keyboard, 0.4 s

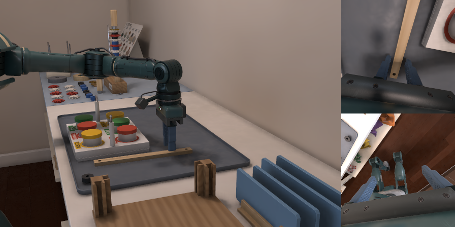R -419 152 698, 0 100 0, -27 0 -96, 110. L -12 410 1072, 0 100 0, -29 0 96, 34. Base. Camera 448, -1 29 96, 100 2 0

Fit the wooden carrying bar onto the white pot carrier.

L> f19
